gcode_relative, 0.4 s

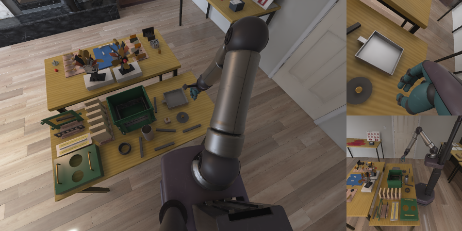R 531 -67 195, -23 -2 -97, 97 8 -23, 9, tips 15 35 123, 23 58 125, 6 60 125, -10 40 66, -21 39 59. Base. Camera 7 145 982, 46 -7 -88, -14 -99 0

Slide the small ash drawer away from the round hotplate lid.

G91 G1 X29.5 Y44.7 Z-63.8 A0.7 B-6.6 C2.8 S13.8
M100 (thumb) -1.0 -12.1 4.1
M100 (index) 1.4 7.7 2.1
M100 (middle) 0.0 4.5 2.0
M100 (ring) 0.0 0.0 2.3
M100 (little) -0.1 -1.0 0.9
